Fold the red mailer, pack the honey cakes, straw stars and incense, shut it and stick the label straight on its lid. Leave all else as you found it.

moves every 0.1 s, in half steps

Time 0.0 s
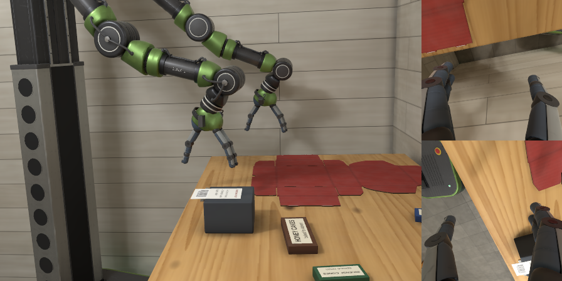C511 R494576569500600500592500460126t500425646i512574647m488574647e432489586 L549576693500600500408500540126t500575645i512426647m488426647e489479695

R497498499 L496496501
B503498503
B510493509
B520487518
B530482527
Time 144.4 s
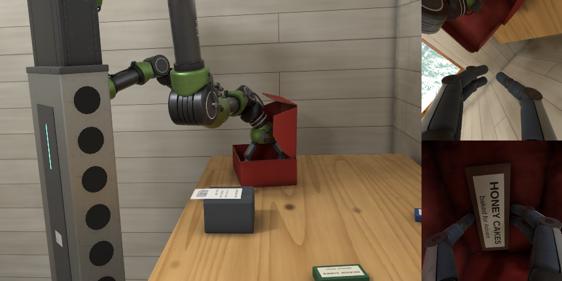C511 R538595611500600500400500496064t500460645i512541647m488541647e486532532 L503537656596527495487561579014t500516646i512485647m488485646e391525585

hold
hold
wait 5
R499488498
R497472499
R489446498
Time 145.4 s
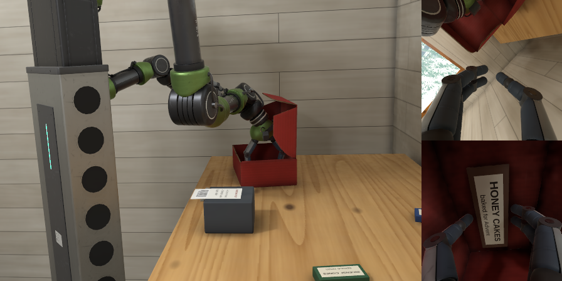C511 R538592611500600500400500496067t500458645i512541647m488541647e486532532 L503537656596527495487561579014t500516646i512485647m488485646e391525585

R476422496t500499500i500501500m500501500
R455404496
R438396493t500496500i500504500m500504500
R426402482502506499500
R426416465503514498500t500497500i500504500
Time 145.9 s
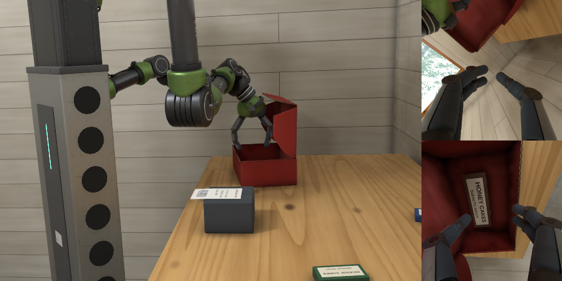C511 R527572610501600501400501498073t500454645i512544647m488545647e484532528 L503537656596527495487561579014t500516646i512485647m488485646e391525585

R444440429507530493500t500496500i500504500m500504500
R469464394512546490500i500504500
R495484362515560486500m500503500
R517496343516568485500
R538504339515570486500
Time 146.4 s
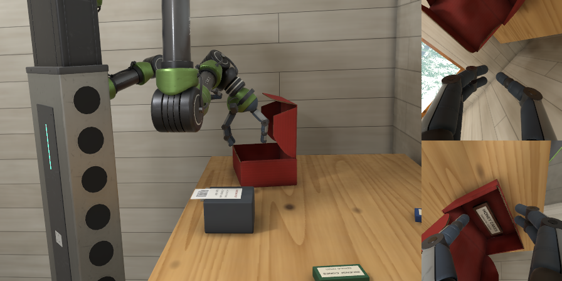C511 R523566588511599508405508531080t500451645i512548647m488548647e478531508 L503537656596527495487561579014t500516646i512485647m488485646e391525585

R554506342512570490500
R571508353509566492500
R586510362507564493500
R602514371505562497500
R613516380503560498500
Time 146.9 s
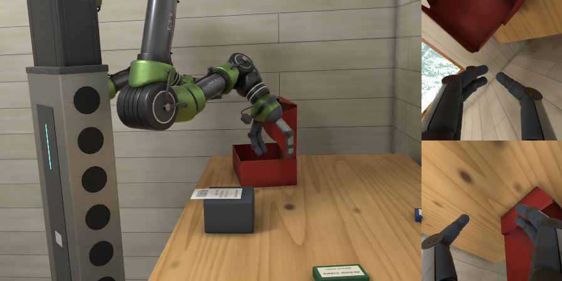C511 R541568554520598508435507576080t500451645i512548647m488548647e463527497 L503537655596527495487561579014t500516646i512485647m488485646e391525585

R623516388502558499500
R630518396502556499500
R639518402502554499500
R642520407500554500500
R645520412500552500500
